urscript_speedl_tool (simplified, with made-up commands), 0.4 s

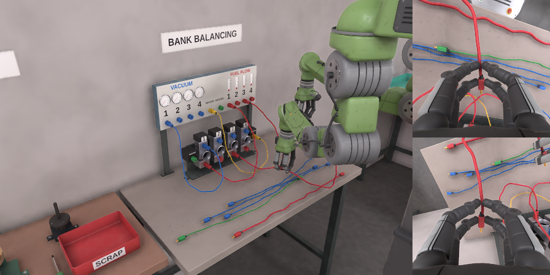R 430 559 1340, 1 100 0, -91 1 -41, 1, tips 19 -7 148, 18 10 148, -18 11 146, -18 -11 146. L 312 706 1146, 0 100 0, -64 0 -77, 1, tips 19 7 147, 18 -10 148, -18 -11 146, -18 12 146. Base. Camera 1590, -1 43 90, 100 3 0

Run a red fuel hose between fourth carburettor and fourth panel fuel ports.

right: speedl(in_tool([-0.045, 0.073, -0.055, -0.01, 0.00, -0.50]), a=5)
right: rq_move(255)
right: set_thumb([0.000, 0.000, 0.000])
right: set_index([0.000, 0.000, 0.000])
right: set_middle([0.000, 0.000, 0.000])
right: set_ring([0.000, 0.000, 0.000])
left: speedl(in_tool([0.013, -0.118, -0.004, 0.00, 0.00, 0.53]), a=5)
left: rq_move(255)
left: set_thumb([0.000, 0.000, 0.000])
left: set_index([0.000, 0.000, 0.000])
left: set_middle([0.000, 0.000, 0.000])
left: set_ring([0.000, 0.000, 0.000])
set_base([0.000, 0.000, 0.000])
